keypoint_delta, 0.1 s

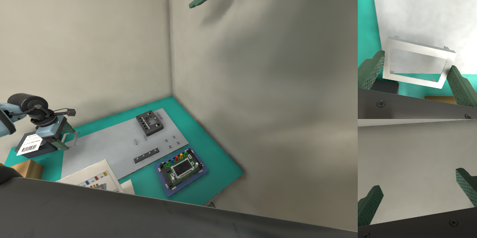R 26 -43 506, -45 33 83, 30 93 -21, 110. L -522 468 327, -1 100 0, 30 0 -95, 92. Base. Camera 1418, 0 71 70, 100 0 0

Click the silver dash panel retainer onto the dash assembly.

R500500500500500501500500500 L539494492487500507513500493 B500500500
